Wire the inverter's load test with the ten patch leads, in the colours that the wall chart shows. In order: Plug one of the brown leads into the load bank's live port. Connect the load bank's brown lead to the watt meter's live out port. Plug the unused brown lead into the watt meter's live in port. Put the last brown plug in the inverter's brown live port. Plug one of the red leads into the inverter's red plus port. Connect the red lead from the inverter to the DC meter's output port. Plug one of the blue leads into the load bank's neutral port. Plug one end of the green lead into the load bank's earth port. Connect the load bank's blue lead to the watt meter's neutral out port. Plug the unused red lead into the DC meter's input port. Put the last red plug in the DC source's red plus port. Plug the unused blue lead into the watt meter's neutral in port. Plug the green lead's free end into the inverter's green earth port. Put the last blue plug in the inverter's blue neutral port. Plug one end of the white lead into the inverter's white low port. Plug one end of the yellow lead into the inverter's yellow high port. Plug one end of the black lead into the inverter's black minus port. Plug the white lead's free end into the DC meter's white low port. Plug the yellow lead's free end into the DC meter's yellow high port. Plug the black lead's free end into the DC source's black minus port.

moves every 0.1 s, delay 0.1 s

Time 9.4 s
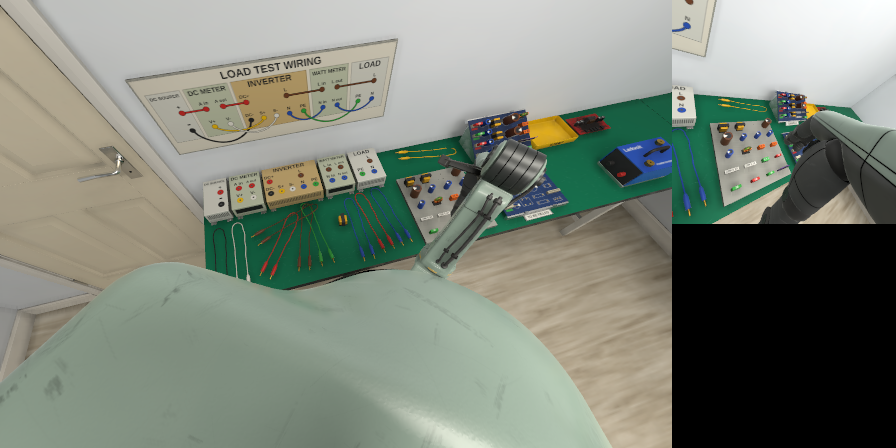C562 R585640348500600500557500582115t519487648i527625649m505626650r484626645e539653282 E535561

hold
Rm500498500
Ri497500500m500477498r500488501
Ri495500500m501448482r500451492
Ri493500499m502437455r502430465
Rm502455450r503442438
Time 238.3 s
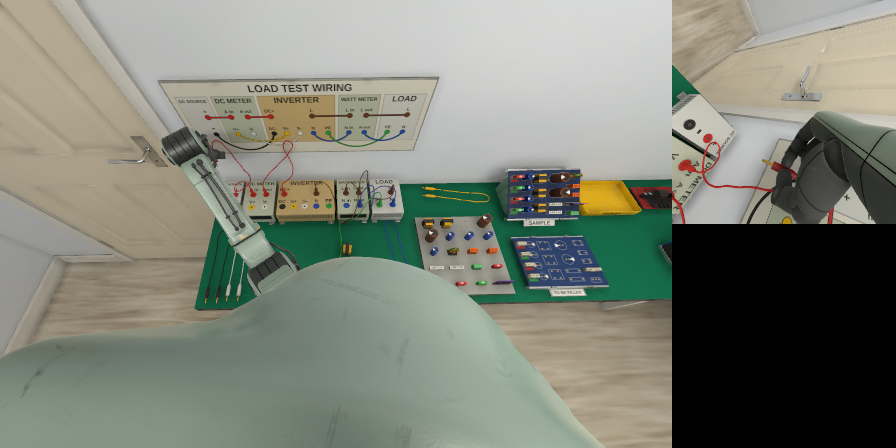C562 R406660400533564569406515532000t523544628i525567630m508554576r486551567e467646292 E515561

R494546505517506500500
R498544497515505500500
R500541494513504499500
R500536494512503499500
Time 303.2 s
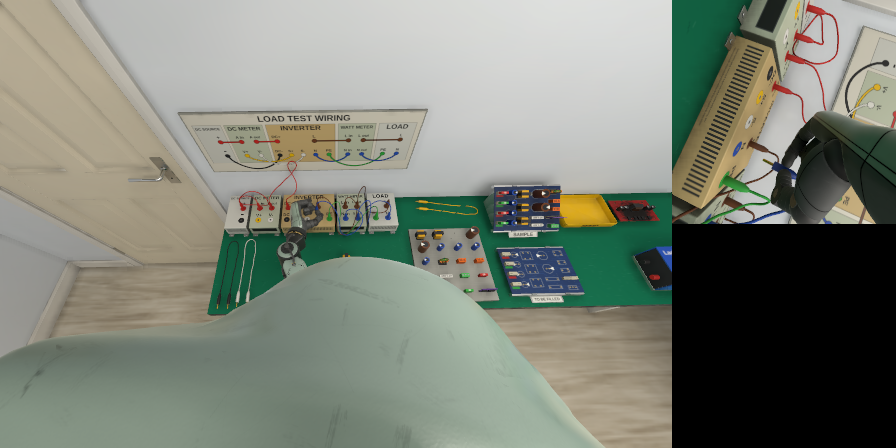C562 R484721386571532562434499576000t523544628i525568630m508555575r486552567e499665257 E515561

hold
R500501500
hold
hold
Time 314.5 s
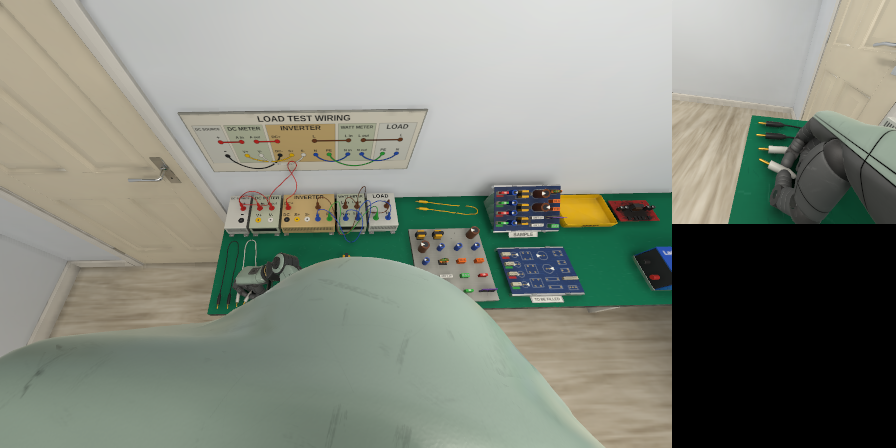C562 R419753309480591464407493536000t523543627i525566630m508552585r486548575e498665257 E515561

Rt500508496i502491495m500500496r500500497
Rm500500496r500501497
Rm500500496r500501497
R500497500501500499500t500512494i502488493m500500496r500501497
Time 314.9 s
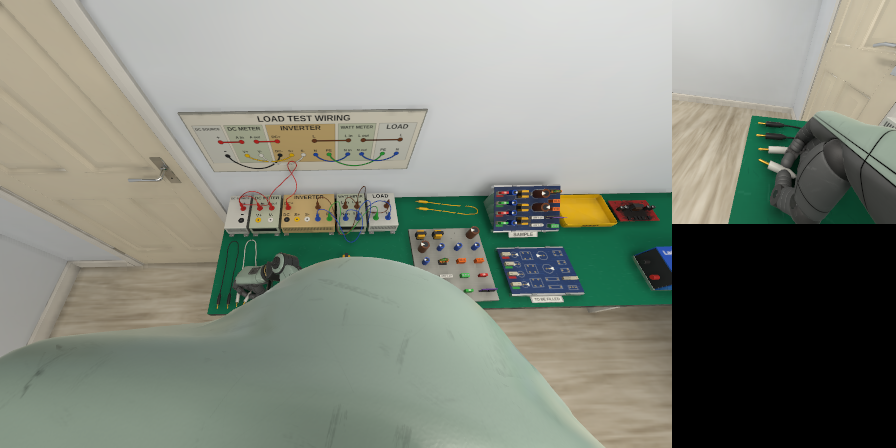C562 R419753309480591465407493536000t523543628i525566630m508552579r486549571e498665257 E515561

R501491500503501497500t501514493i503486492m500501497r500501497
R502484503506502496500t500510495i502489494m500501498r500501497
R505479508509502495500t500508496i502491495m500501498r500501498
R509475512511503493500t500511495i502489494m500501499r500502499
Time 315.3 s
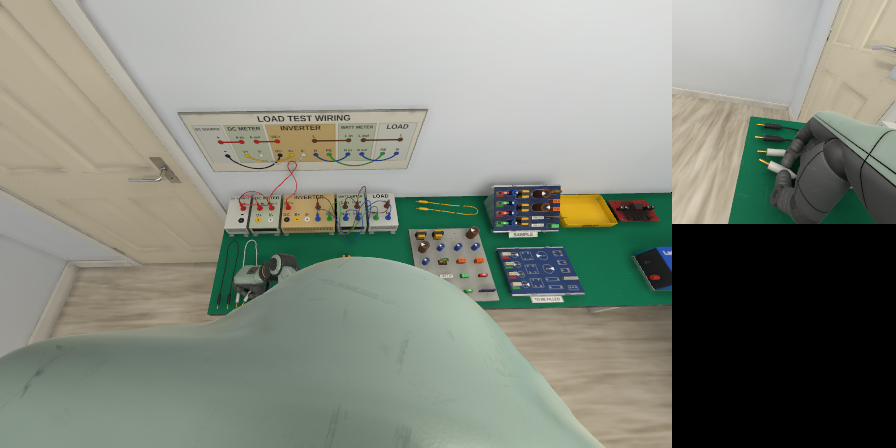C562 R420748311484594471407495537000t523543628i525566630m508553576r486551568e501665251 E515561

R511471516512503491500t500510495i502490494
R513469520514503490500t501512494i503488493
R514471521514504490500t501514492i503486491
R515472522514504490500t502516491i502484489
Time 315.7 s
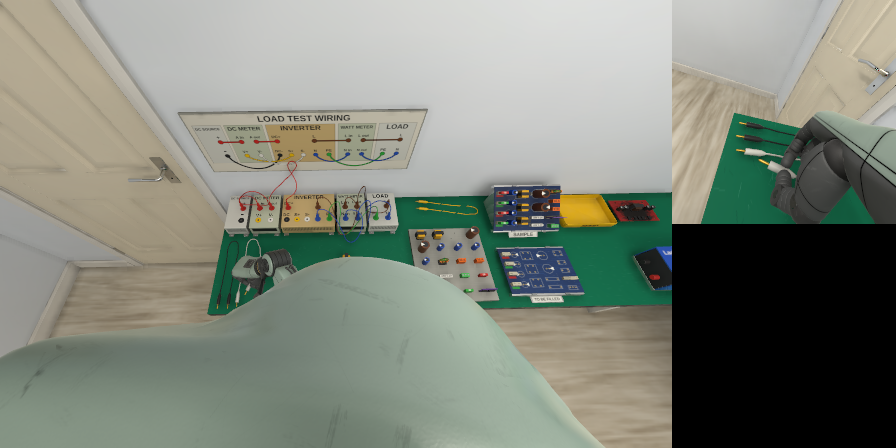C562 R427734321498600494409500542000t523543628i529566630m508554575r486552567e505665245 E515561

R516474523515504490500t503518489i500483488
R517477525515503490500t503520488i503480486
R519481527514503490500
R520484528514504490500
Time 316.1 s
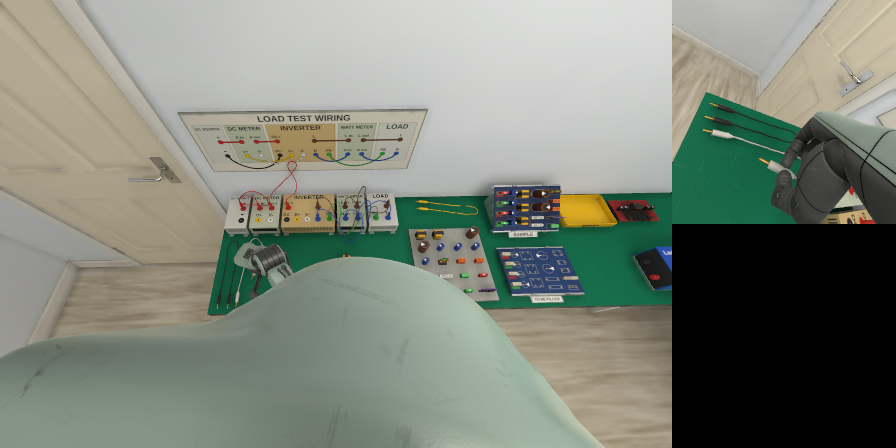C562 R434724331511599513412503547000t522543628i525566630m508554575r486552567e506665243 E515561

R520487529515504489500
R520490529515504489500
R520492530515503490500
R521495531515503490500
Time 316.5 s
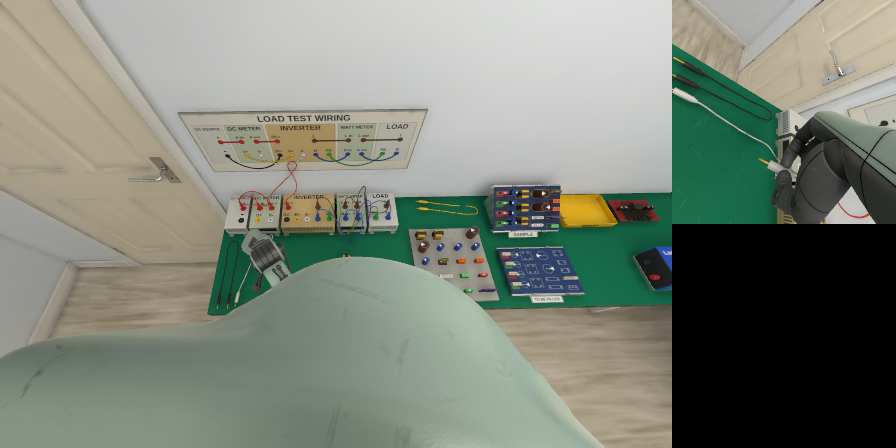C562 R444718345526591533416505553000t522543628i525566631m508554575r486552567e506665244 E515561

R522497532515504489500
R522499532515504489500
R521500531515504490500
R521501531515504490500
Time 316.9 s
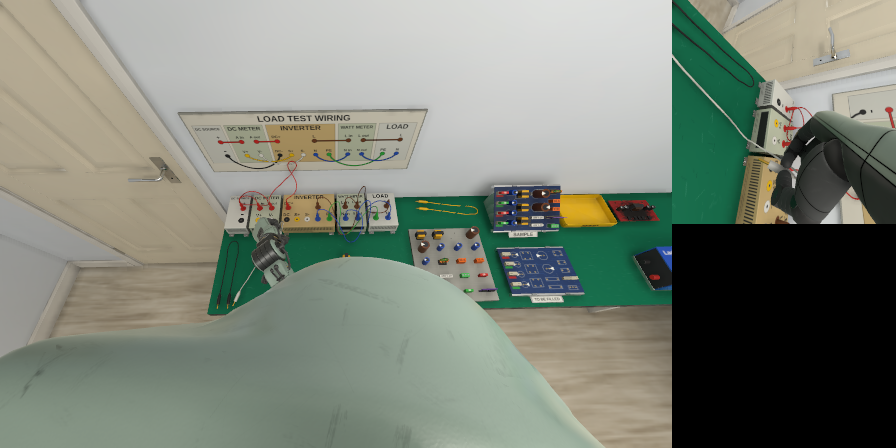C562 R454715360542576550420505560000t522543628i525566631m508554575r486552567e505665246 E515561

R522502532515504489500
R522502532514503489500
R521501531514503490500
R520501529514503491500
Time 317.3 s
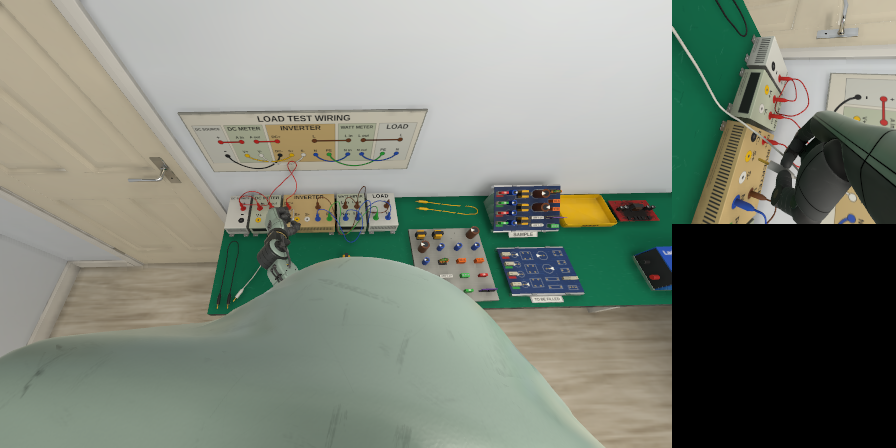C562 R466714376557553563425503566000t522543628i525566631m508554575r486552567e502665250 E515561

R518500527513503491500
R515502522511503492500
R509509513509502493500t503522488i504478486
R503513505507501495500t503521488i504479486
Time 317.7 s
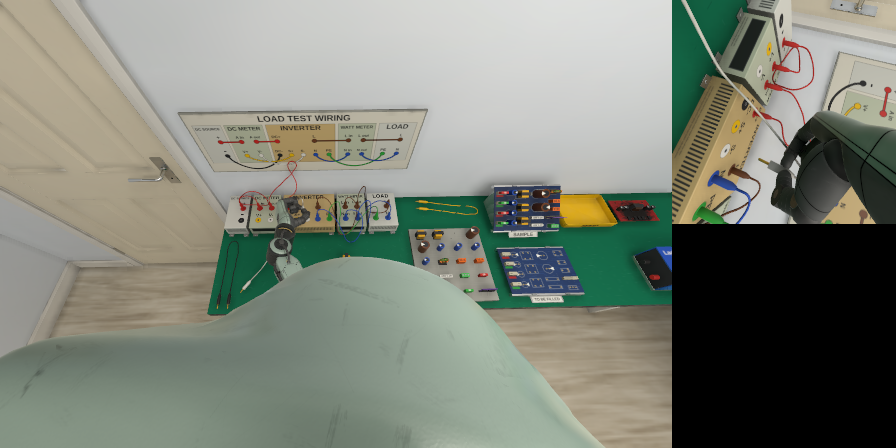C562 R472714386564537567428500569000t522543628i525566631m508554575r486552567e499665256 E515561

R500508501
Rt503523487i504478485
Rt502519490i503482488m500501499r500500499
Rt502514493i503485491m500501498r500501498
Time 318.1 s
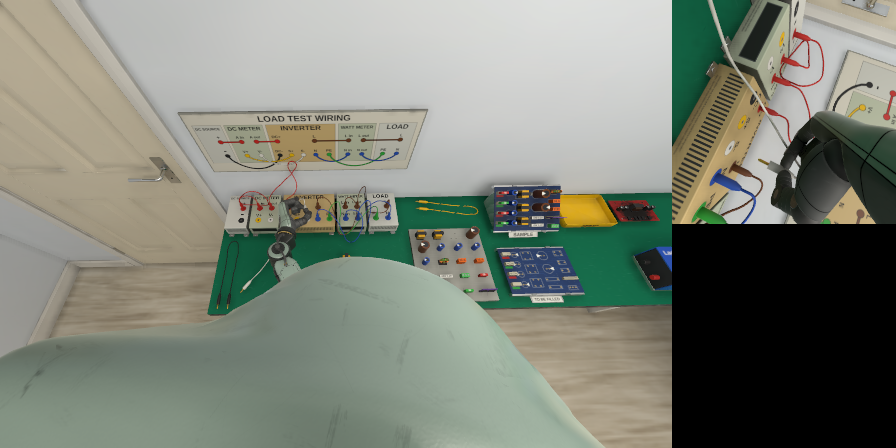C562 R472716386566532568428499569000t522543629i525566631m508554575r486552567e498665257 E515561

Rt501511494i502488493r500500499
Rm500499500
Rr500499501
hold
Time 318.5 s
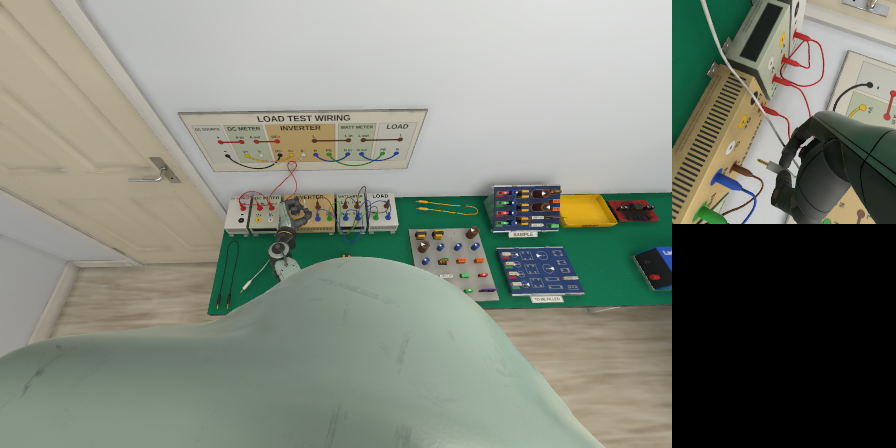C562 R473717386566532568428499569000t522543629i529565632m508554574r486552566e498665257 E515561

hold
hold
hold
hold
hold
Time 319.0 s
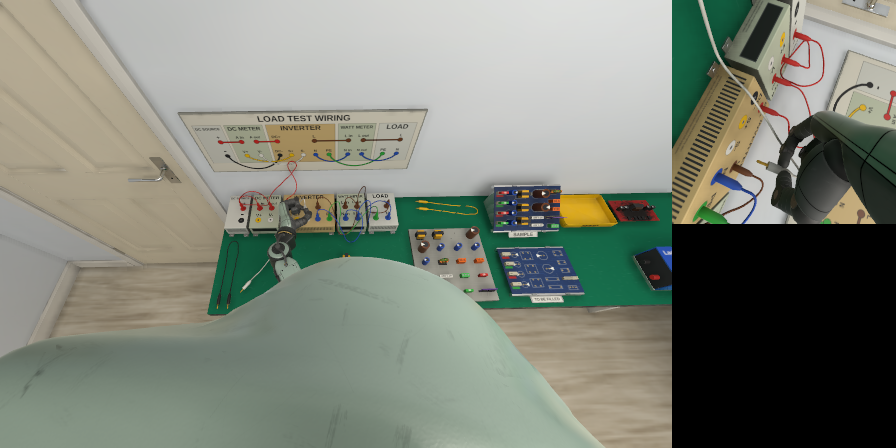C562 R473717386566532568428499569000t522543629i529565631m508554574r486552567e498665257 E515561

hold
hold
hold
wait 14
R500501500500501499500
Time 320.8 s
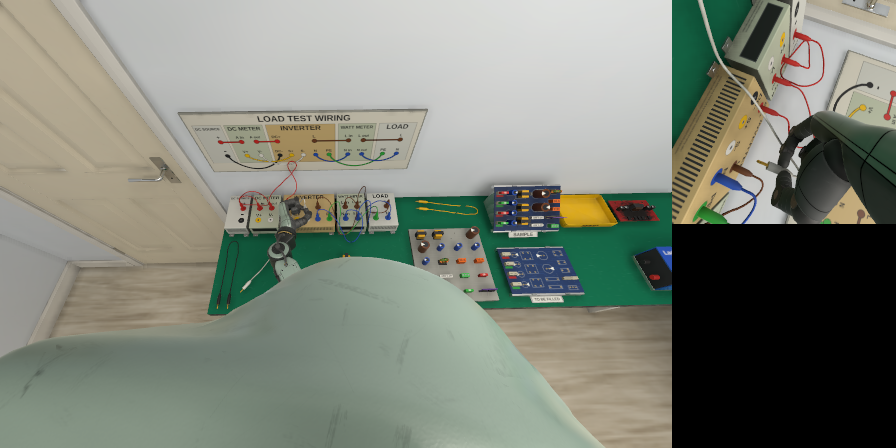C562 R473717386566532568428500570000t522543629i529565631m508554574r486552567e498665257 E515561

R500507500502503498500
R500511500504505497500
R499513501504506496500
R498512501504506497500t502514493i498487492m500500501
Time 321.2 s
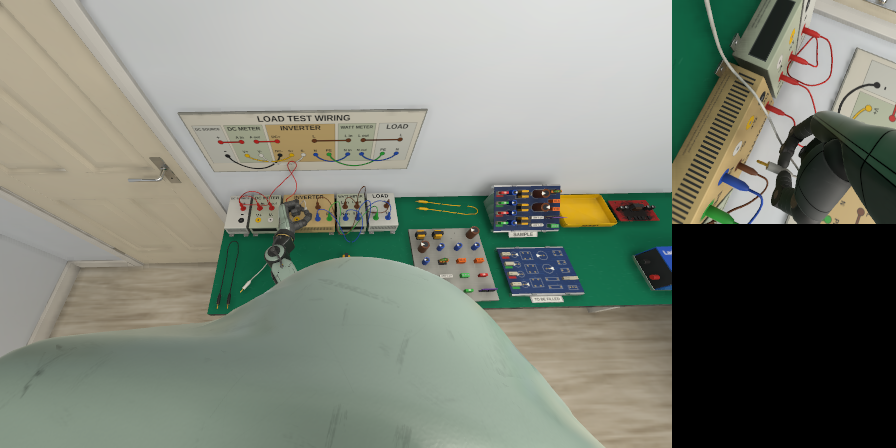C562 R473721386571526565433499574000t522543629i529565631m508554574r486552567e494664262 E515561

R499506500503504498500t502516491i499485490
Rt503519490i500483489
Rt503518490i501483489
Rt503514493i503486491m500501499r500501499
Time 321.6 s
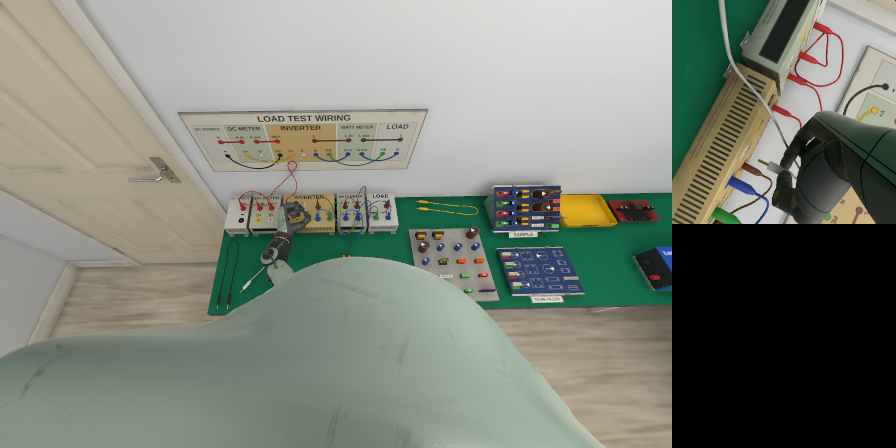C562 R473722386574522563435498576000t521543629i525565632m508554575r486552567e492663265 E515561

Rt503512494i503488493m500501500
R500502500r500500501
R499508501502499501500t502512494m500500501r500499501
R499512501503499502500
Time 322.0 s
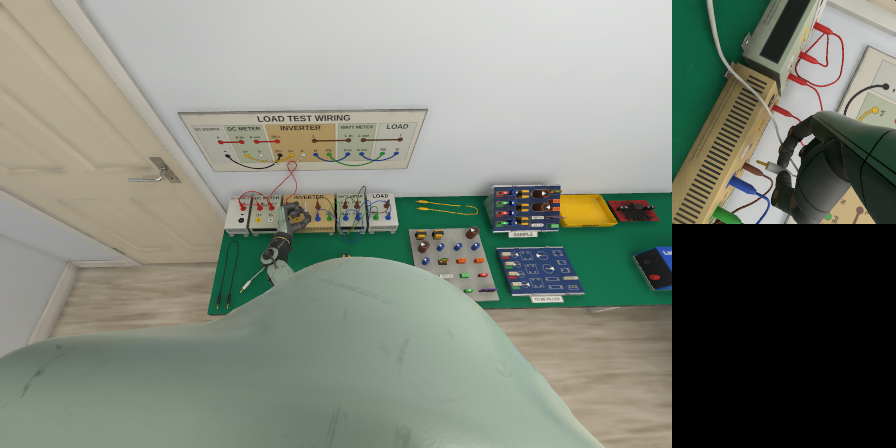C562 R472724386574522564435497576000t522543629i531564632m508555575r486552567e491663266 E515561

R500511501502500501500t502513493
R500508501t502516492i496487492
R500506500t503517491i497486491
R500504500t502513493i497489493
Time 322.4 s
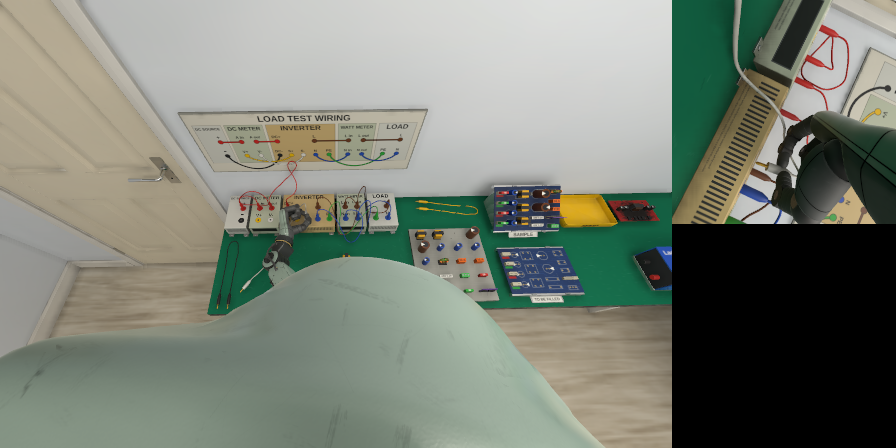C562 R472728386573522564435495576000t521543629i528565632m508555576r486552567e489662269 E515561

R500503500
R500505499i501487492
R500506499t503515492i498486491
R500505500t505518490i500483489
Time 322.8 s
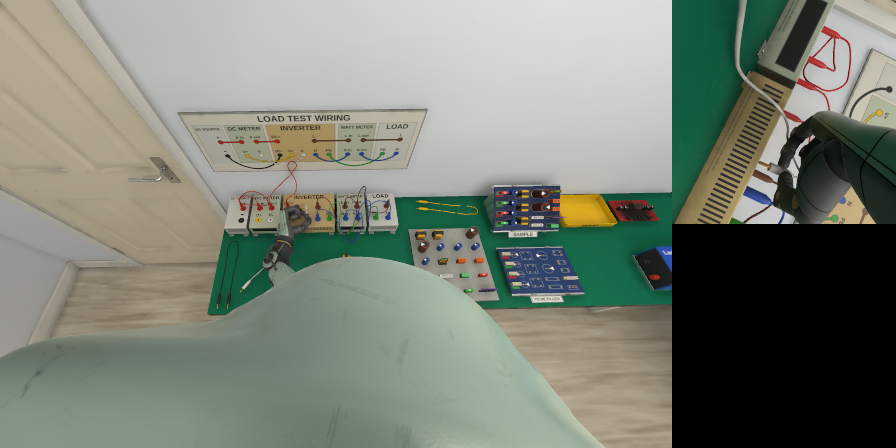C562 R472729387573522564435495576000t519543629i525565632m508555576r486552567e488661270 E515561

Rt506520489i505480486
R501503499t506522487i504478484
Rt507524486i505476483
Ri505476482
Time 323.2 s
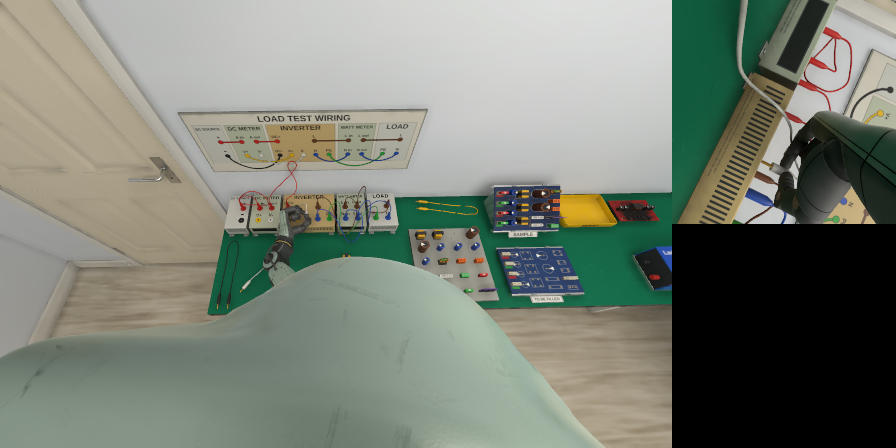C562 R472729387573522564435495576000t518544629i525565633m508555576r486552567e488661271 E515561

Rt507524486
hold
R501500499
R501495499
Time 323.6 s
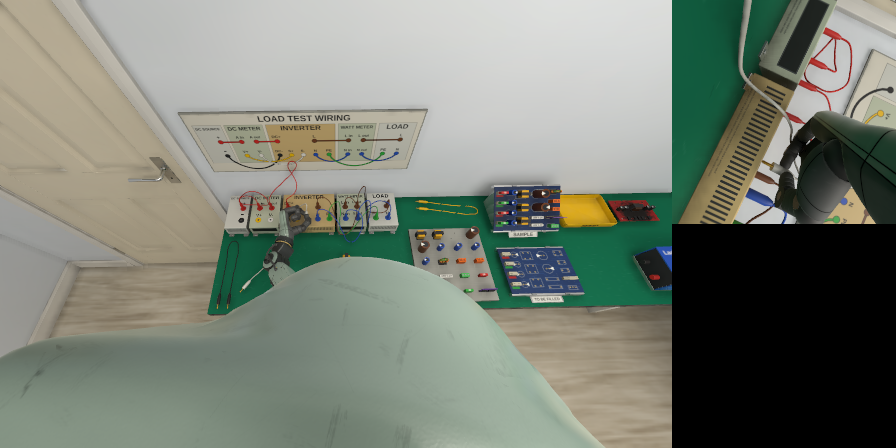C562 R472729386573522564435495576000t518544629i525565633m508555576r486552567e489661270 E515561

R501489500
R500483500t507521489i504480486m500500499
R500482500t506516492i503483489m500500498r500501498
R500489500t505514494i503486491r500501499
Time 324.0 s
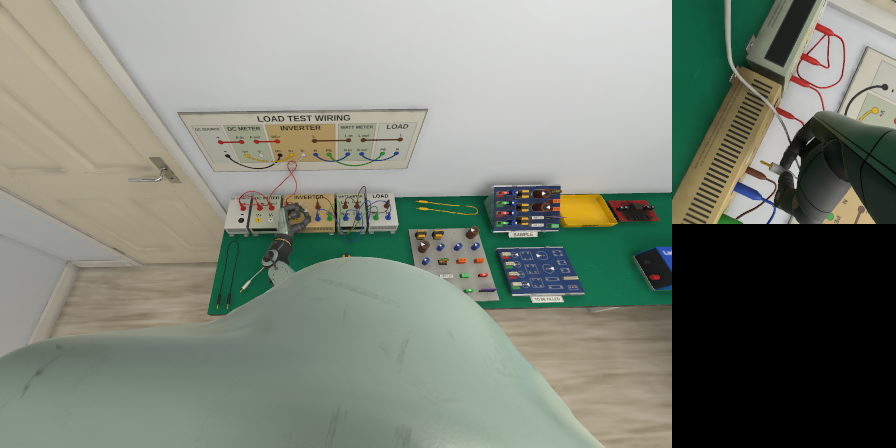C562 R472723386573522564435495576000t519543629i525565633m508555575r486552567e491663266 E515561

R500497500t505516492i504484489m500499500
Rt504515492i503485490m500500501
Rt504513494i503487492
R500500501501501500500r500499501
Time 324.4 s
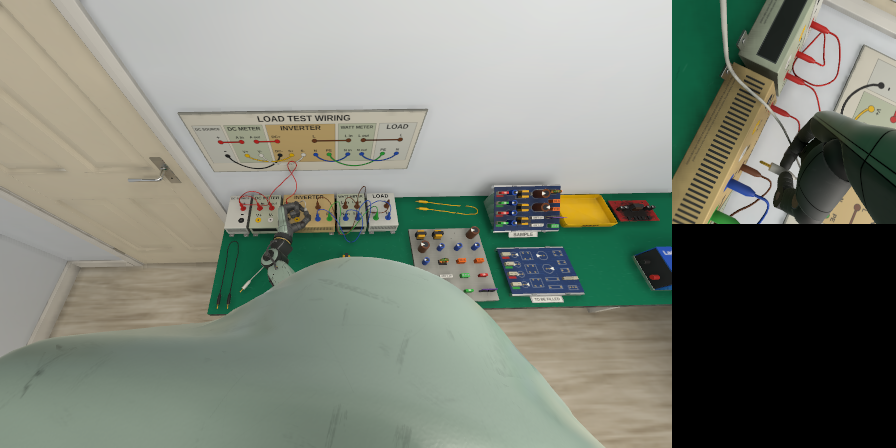C562 R472722386573522564435495576000t520543629i525565633m508554575r486553566e492663265 E515561

R501501503502506500500
R502502504503510499500m500500501
Rt504514493i503486491
Rt504516491i503484489
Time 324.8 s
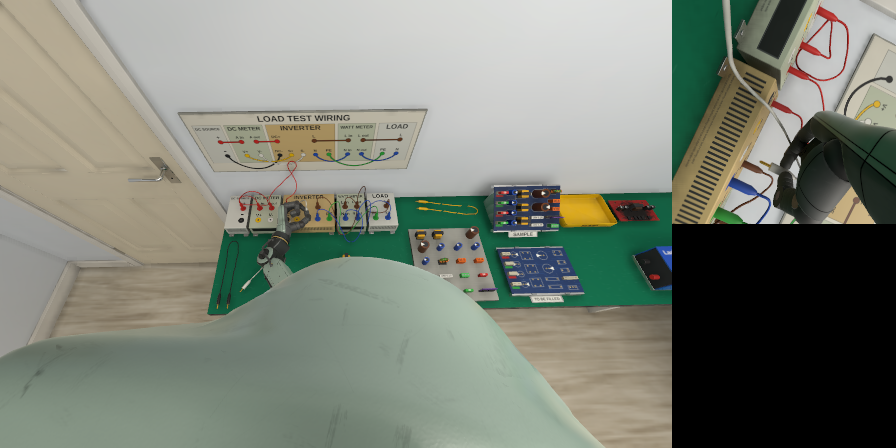C562 R473723387579519558442493581000t520543629i525565633m508554576r486552567e487661271 E515561

R500500500500501500500t504515492i503485490
Rt504513494i502487492
hold
hold
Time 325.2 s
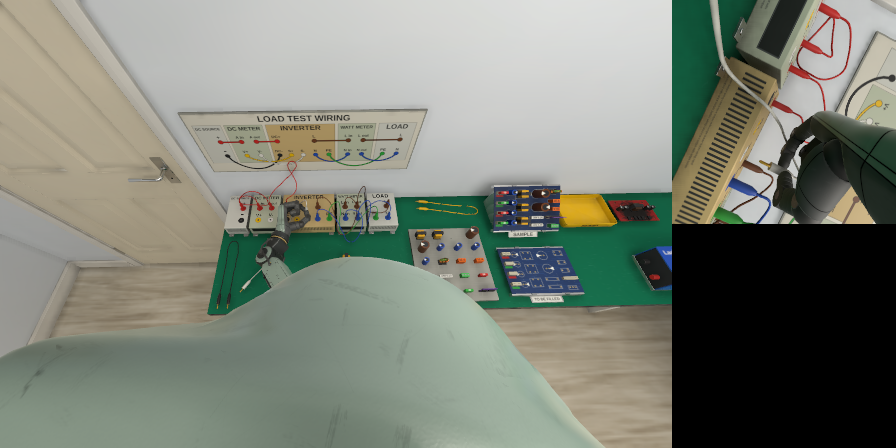C562 R473723387580519557443493582000t520543630i532563632m508554576r486552567e486660272 E515561

R500500500
R501500500
R501503500503500499500
R501507501505500498500
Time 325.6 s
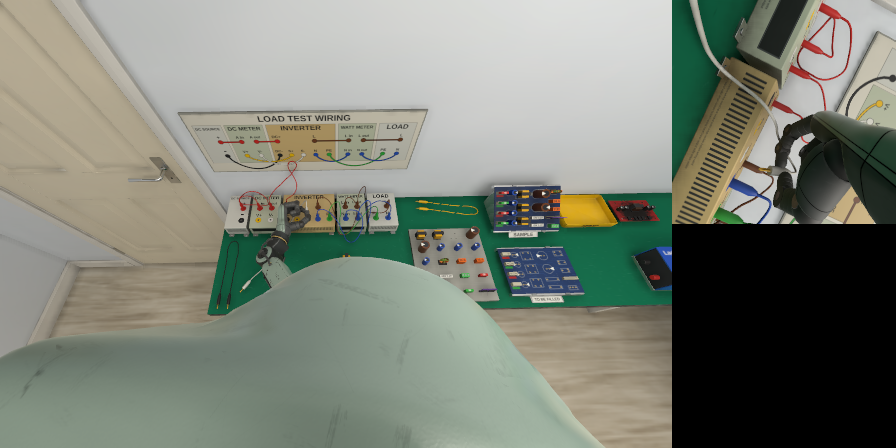C562 R473723387580517558443492582000t520543630i533562632m508554576r486552567e485660273 E515561

R500508502506500498500t504515492
R500508502505500498500t505517491i495488492
R499508501t505519489i495486490
R500506500t506521487i498482487
